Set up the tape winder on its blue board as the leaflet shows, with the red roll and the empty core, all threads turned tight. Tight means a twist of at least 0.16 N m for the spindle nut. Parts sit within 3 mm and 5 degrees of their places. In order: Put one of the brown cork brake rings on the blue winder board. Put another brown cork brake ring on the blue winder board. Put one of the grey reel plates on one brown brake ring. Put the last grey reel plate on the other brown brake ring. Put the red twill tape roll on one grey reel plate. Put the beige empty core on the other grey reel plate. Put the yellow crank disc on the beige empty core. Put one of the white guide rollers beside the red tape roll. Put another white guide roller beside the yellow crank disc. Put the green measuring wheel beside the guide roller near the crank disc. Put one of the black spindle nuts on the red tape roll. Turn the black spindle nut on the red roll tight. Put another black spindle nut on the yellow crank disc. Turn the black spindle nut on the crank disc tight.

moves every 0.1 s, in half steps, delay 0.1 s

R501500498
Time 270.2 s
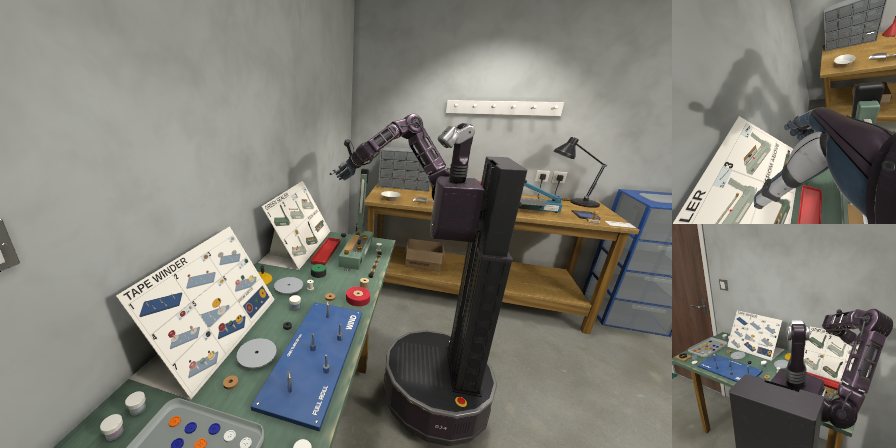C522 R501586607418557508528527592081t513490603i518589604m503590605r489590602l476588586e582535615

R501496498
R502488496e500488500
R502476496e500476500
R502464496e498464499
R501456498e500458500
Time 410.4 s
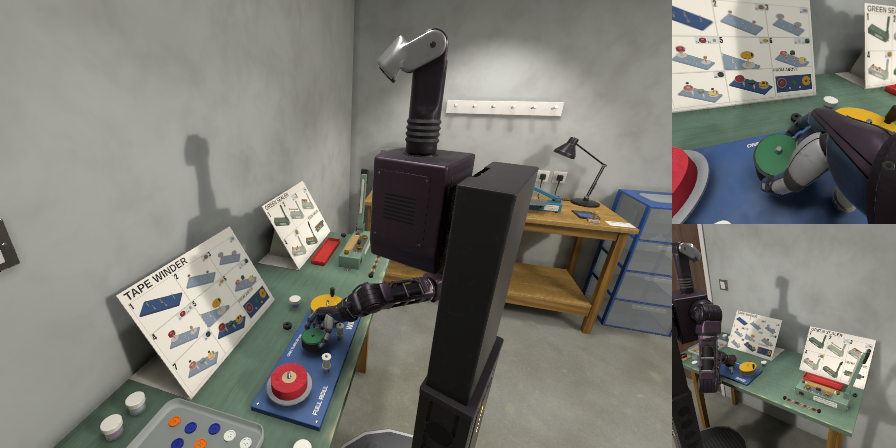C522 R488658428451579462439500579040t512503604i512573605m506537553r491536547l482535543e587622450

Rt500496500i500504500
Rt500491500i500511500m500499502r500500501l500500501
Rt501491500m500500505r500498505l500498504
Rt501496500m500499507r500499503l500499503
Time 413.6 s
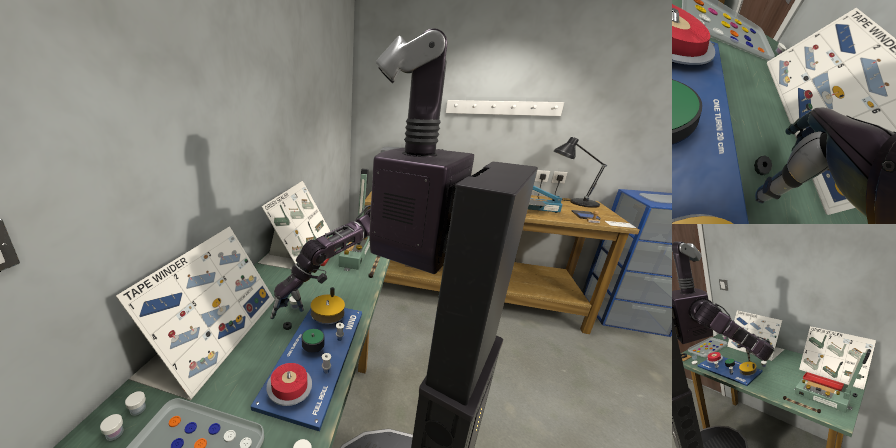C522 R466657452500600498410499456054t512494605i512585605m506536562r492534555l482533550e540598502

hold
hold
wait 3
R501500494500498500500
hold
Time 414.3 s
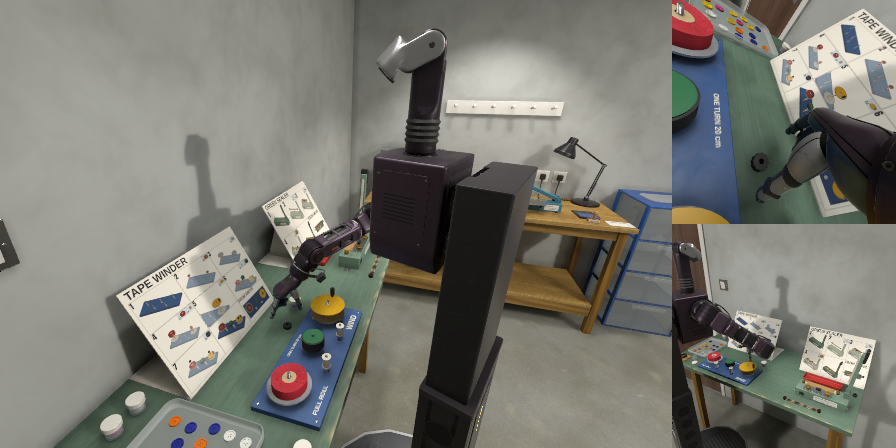C522 R465657453500600500412500453054t512494605i512585605m506536562r492534555l482533550e538597503

hold
hold
R501512498t500506500i500495500
R502526496t500512500i500489500
R502534496500502500500t500511500
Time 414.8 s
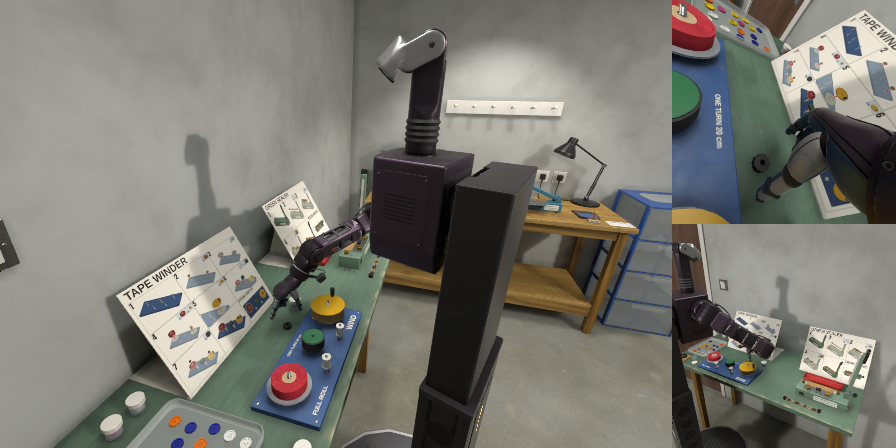C522 R465657453500600500412500452052t512495605i512584605m506536562r492534555l482533550e538597502

R501534498t500510500i501494499
R501534498t500504499i500492499
R501534498t500504500i500496500
R499530497t500503500i500495500
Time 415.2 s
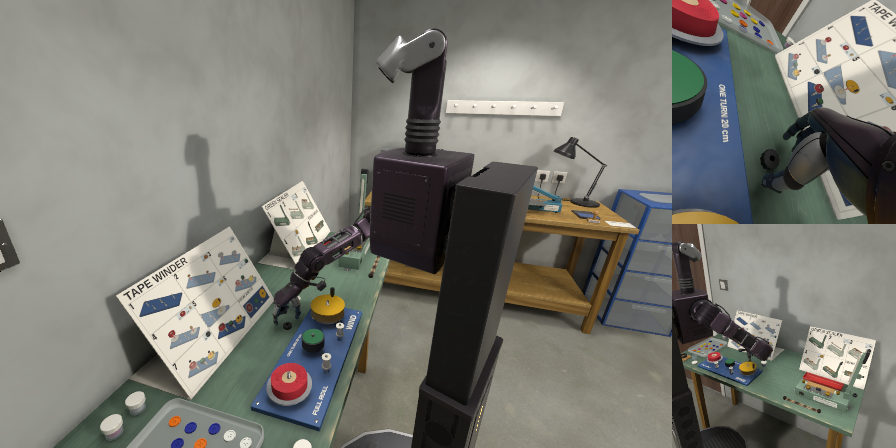C522 R466664453500600500412500453033t513508605i513572605m506536562r492534555l482533550e538600500

R499524497t500501500
R499514497t501506500i501493500m500500499
R501506498t500502500i500498500m499500500
R501500498t501508499i501492499m500500499
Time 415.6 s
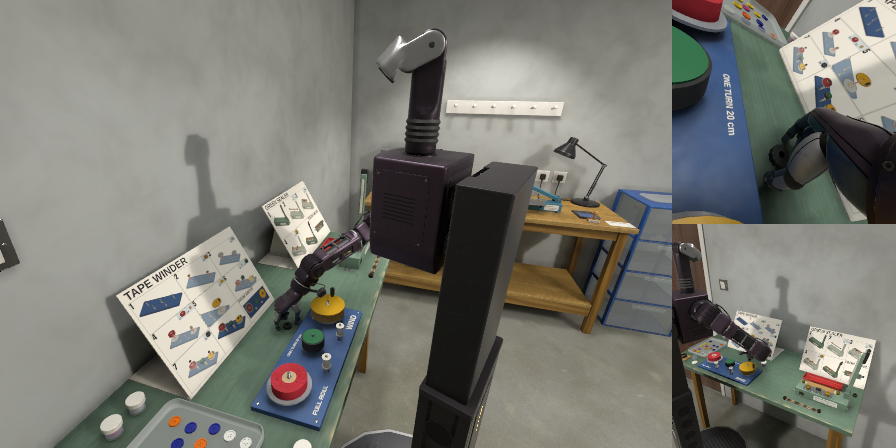C522 R465669453500600500412500453027t513511605i513566605m506536562r492534555l482533550e538601498

Rt500499500i500502500m500500501
hold
hold
hold
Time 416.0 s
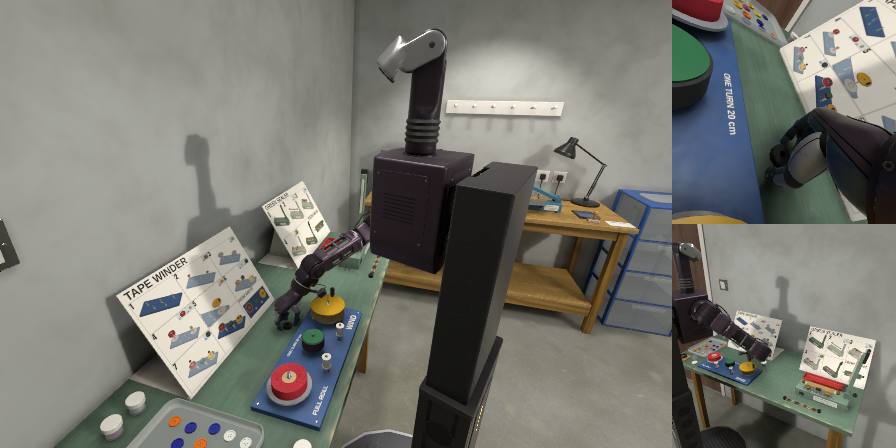C522 R466669453500600500412500453024t513514604i513564605m505536562r492534555l482533550e538602498

R498498499
hold
R498500499
hold
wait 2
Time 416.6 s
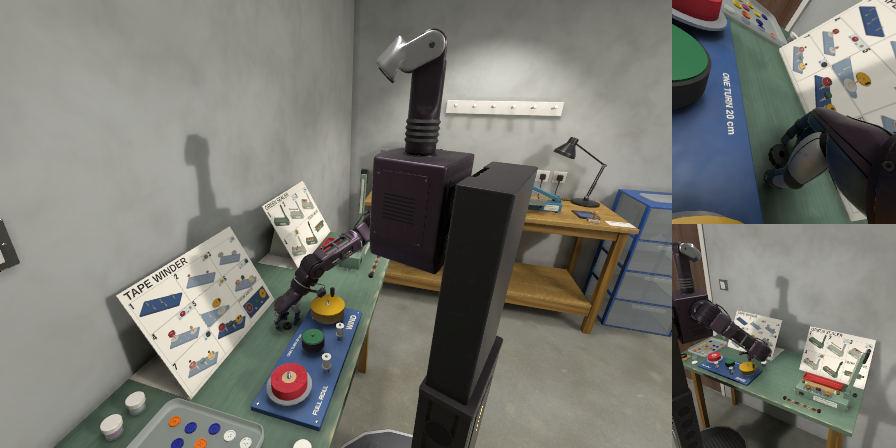C522 R465669453500600500412500453026t513512605i513566605m505536563r492534555l482533550e538601498

Rt500505500i500495500
hold
Rt500505500i500495500
Rt500505500i500495500
Rt500504500i500495500
Rt500504500i500495500
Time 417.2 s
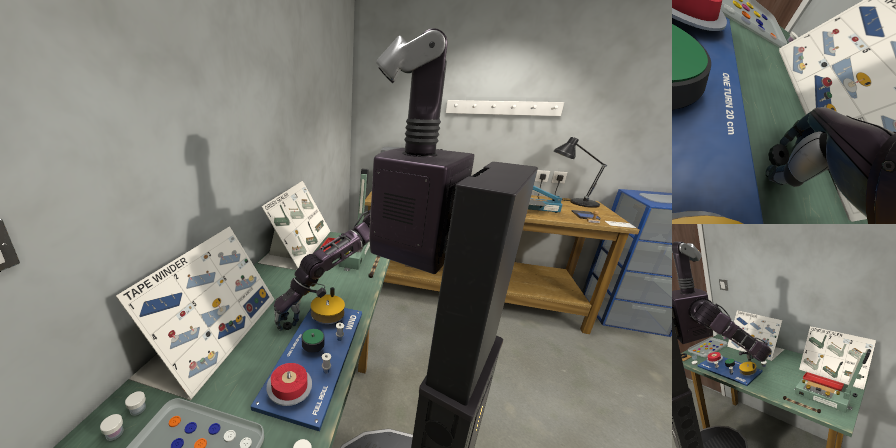C522 R465669453500600500412500453018t513518605i513560605m505536563r492534555l482533550e538601498

Rt500504500i500495500
Rt500501500i500498500
Rt500507498i501492498m500500499
Rt501514496i502486495m500500497r500500498l500500498
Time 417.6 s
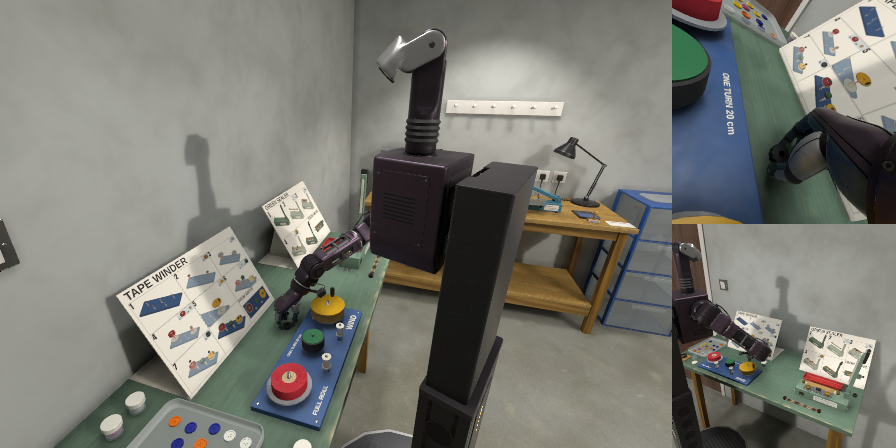C522 R465669453500600500412500453014t513520605i513557606m505536563r492534555l482533550e538601498

Rt501519494i502482493
Ri502483494m500500497r500500497l501500498
R501492498m500500497l501501498
R502480496r500500498e498490510
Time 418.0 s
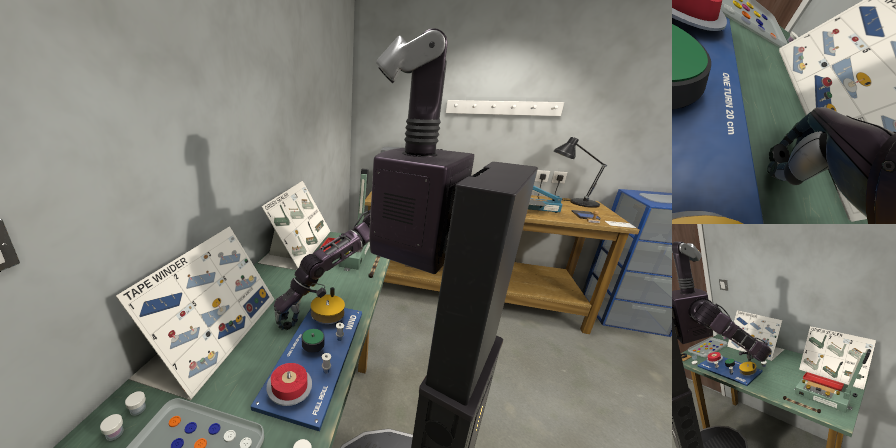C522 R465669453500600500412500453011t513522604i513555605m506536560r492534553l482533548e538601498

R502468486502498501500m500500497r500500498l500500498
R505458469500496500500
R509454442500492500500m500500497r500500498l500500498
R513460414500486500500
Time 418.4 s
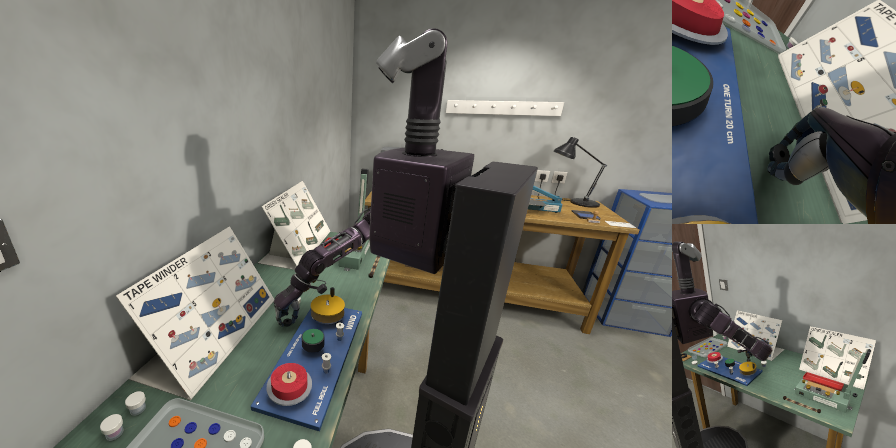C522 R466664450500600500412500452011t513522604i513555605m506536556r492534551l482533546e538600499

R519468392500482500500m500500498r500500498l500501498
R520470384500480500500
R521470382500480500500
R520470384501480498500m500501499r500501499l500501499
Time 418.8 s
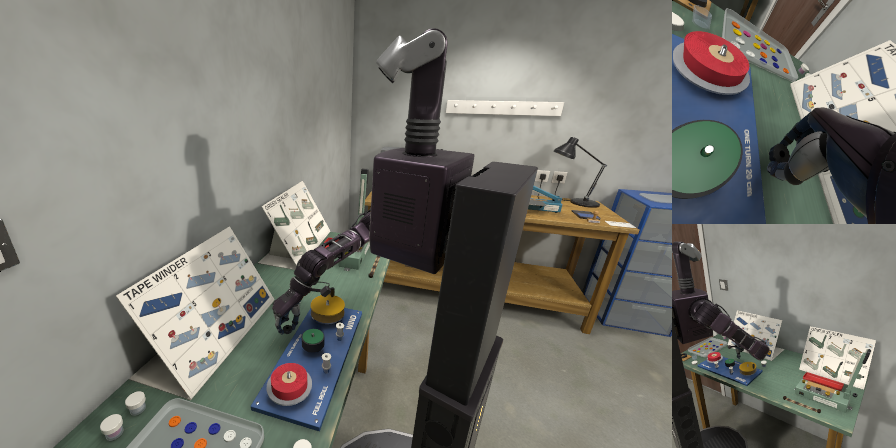C522 R469657431500600500418500443011t513522604i512555605m506536554r492533549l482534544e533603493

R520470384500482500500e454512442
R520472386500482500500
R519472392500482500500
R517476406500484500500r500501499
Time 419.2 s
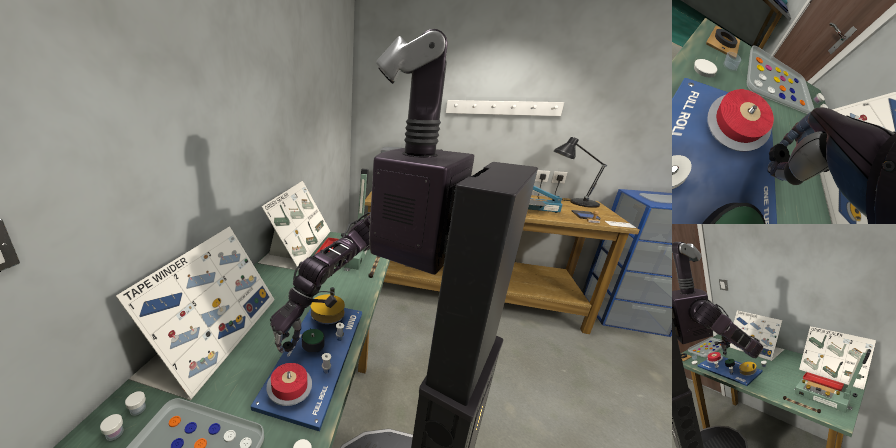C522 R473651409500600500426500433012t513522604i512555605m506537553r492534548l482535543e525606482

R513486429500488500500
R509498451500492500500e494510460
R505506474e504510473
R503506488500498500500e506508487
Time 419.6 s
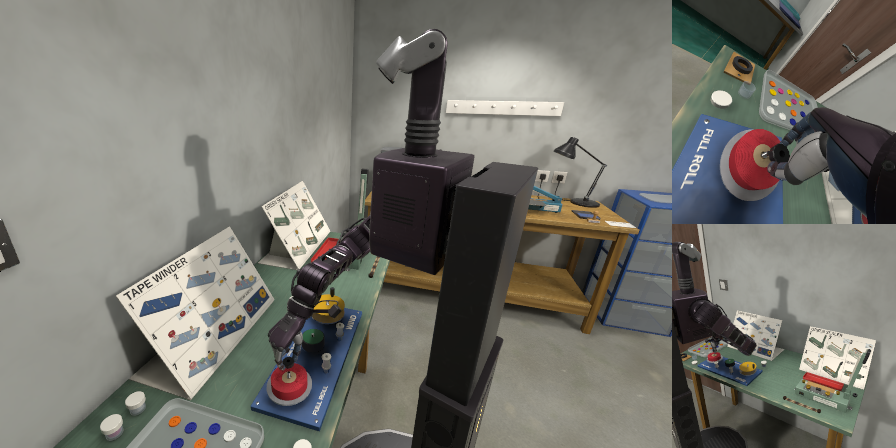C522 R476648394500600501432500426012t513522604i512555605m506537553r492535547l482535543e520607471

hold
hold
hold
R500502500497500501500
R499506502496500500500
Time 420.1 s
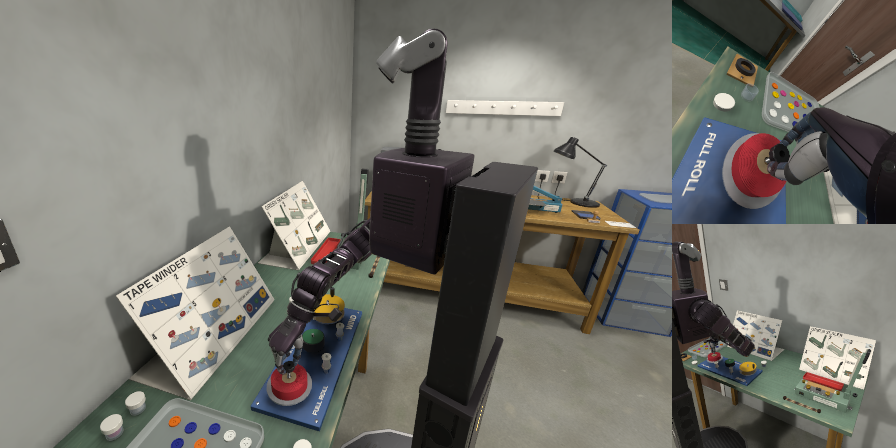C522 R476649392500600501433500426012t513522604i512555605m506537553r492535547l482535543e521608470

R498510504494500499500
R499510502
R500508500
R499506497
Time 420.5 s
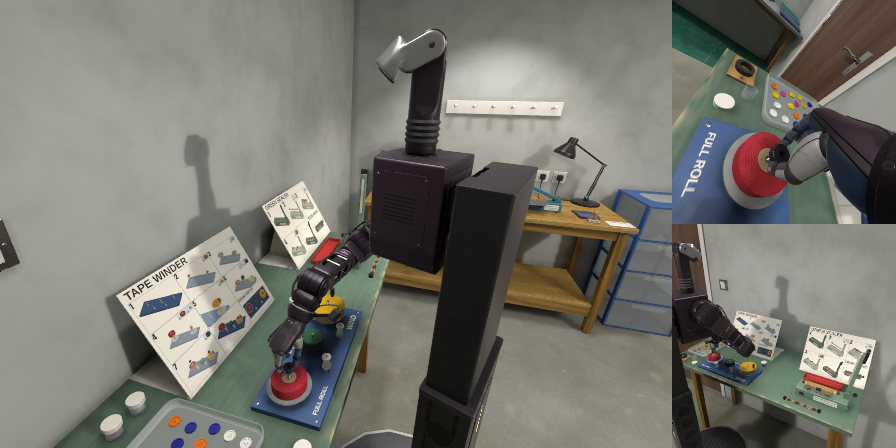C522 R476650393500600497433498426012t513522604i512555605m506537553r492535547l482535543e522608471

R498506499
R500506500
R500506500
R500508500
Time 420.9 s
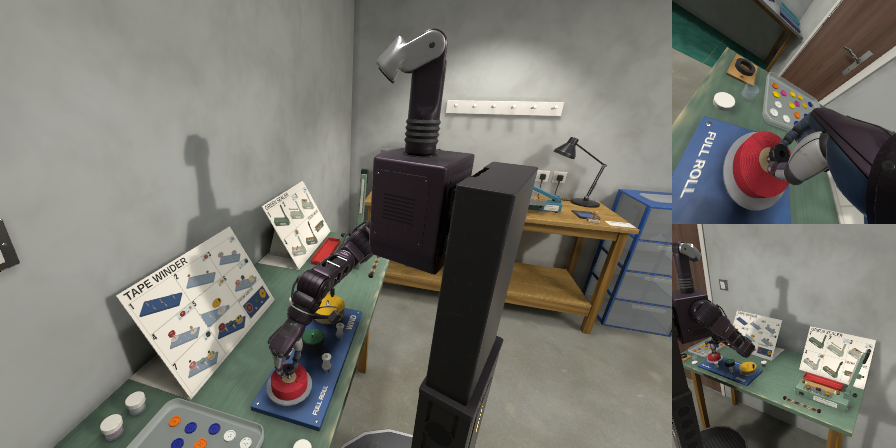C522 R476651392500600497433498426012t513522604i512555605m506537553r492535547l482535543e522609471

R500510500
hold
hold
R500502500t501514496i502487496
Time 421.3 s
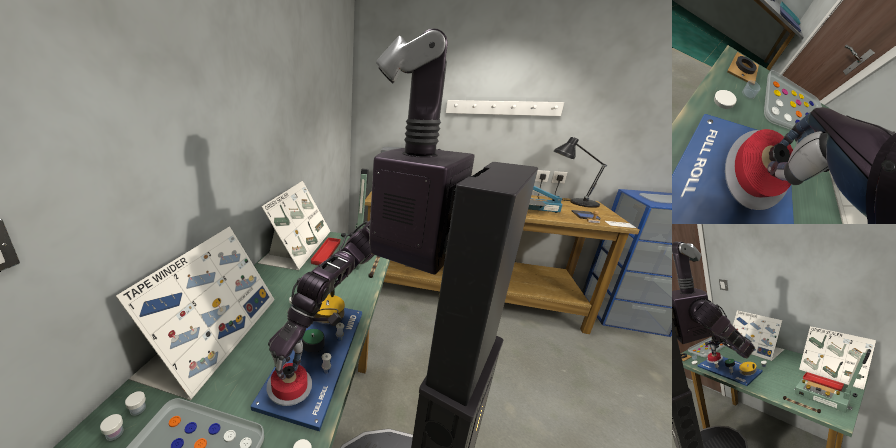C522 R476653392500600497433498426012t513522604i512555605m506537553r492535547l482535543e523609470

Rt500505499i501495499m500500501r500500501l500500501
Rt500495500i500504500m500500502r500499502
Rt498495500i502504500m500500503l500499502
Rt493497500i507502500r500500502
Rt488502500i512498500m500500502r500500502
Rt486506500i513494500l501500501
